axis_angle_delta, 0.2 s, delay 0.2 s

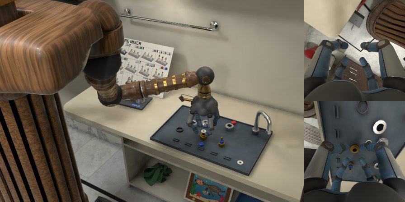R 547 -433 75, 0 0 -100, 69 -73 0, 51, tips 0 -36 179, 36 0 179, 0 35 179, -36 0 179. L 436 300 276, 0 0 -100, -26 -96 0, 60, tips 0 40 179, 39 0 179, 0 -40 179, -40 0 179. Base. Camera -692 -786 1067, 75 37 -54, 40 -91 -6

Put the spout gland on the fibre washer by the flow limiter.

right position: 0.2 0.0 -2.8; rotation: -0.51 -0.86 0.08 0.4; gripper: 5.1; index: 0.0 0.0 0.0; middle: 0.0 0.0 0.0; ring: 0.0 0.0 0.0
left position: 0.0 0.0 0.0; gripper: 6.0; index: 0.0 0.0 0.0; middle: 0.0 0.0 0.0; ring: 0.0 0.0 0.0
base: 0.0 0.0 0.0
